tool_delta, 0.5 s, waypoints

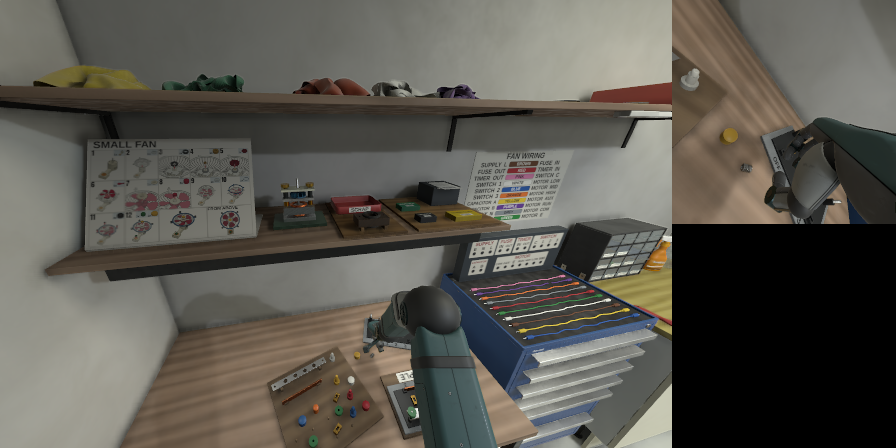R 166 795 647, 19 98 5, -24 0 97, 11, tips 18 28 106, 18 66 108, 7 43 74. Base. Camera 872, 0 39 92, 100 0 0

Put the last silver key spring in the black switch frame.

R510508515481456454501t500500500i500501500m500500500 B500500500
